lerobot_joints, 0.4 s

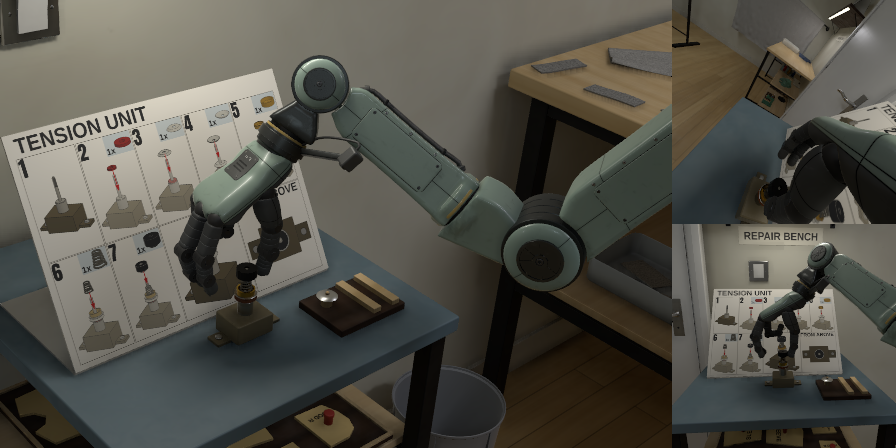R joints -63 31 91 28 -96 -41, 263 594 99, 0 -1 -100, -40 92 0, 60, tips 19 16 149, 31 95 150, 8 96 150, -13 48 80. Torso joints 648. Base. Camera -924 693 850, 86 -16 -49, -14 -99 8
{"j1.pos": -62.9, "j2.pos": 30.6, "j3.pos": 91.2, "j4.pos": 27.7, "j5.pos": -95.8, "j6.pos": -41.0, "grip.pos": 52, "thumb_x.pos": 19.0, "thumb_y.pos": 16.1, "thumb_z.pos": 149.1, "index_x.pos": 30.9, "index_y.pos": 95.3, "index_z.pos": 150.2, "middle_x.pos": 7.9, "middle_y.pos": 95.7, "middle_z.pos": 150.1, "ring_x.pos": -13.5, "ring_y.pos": 48.2, "ring_z.pos": 79.5, "t1.pos": 647.6, "forward.pos": 0.0, "left.pos": 0.0, "turn_left.pos": 0.0}

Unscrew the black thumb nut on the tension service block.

{"j1.pos": -63.4, "j2.pos": 32.7, "j3.pos": 87.0, "j4.pos": 27.4, "j5.pos": -93.6, "j6.pos": -41.7, "grip.pos": 46, "thumb_x.pos": 19.2, "thumb_y.pos": 17.6, "thumb_z.pos": 149.1, "index_x.pos": 30.9, "index_y.pos": 95.5, "index_z.pos": 150.2, "middle_x.pos": 7.8, "middle_y.pos": 95.8, "middle_z.pos": 150.3, "ring_x.pos": -13.5, "ring_y.pos": 48.2, "ring_z.pos": 79.1, "t1.pos": 647.6, "forward.pos": 0.0, "left.pos": 0.0, "turn_left.pos": 0.0}
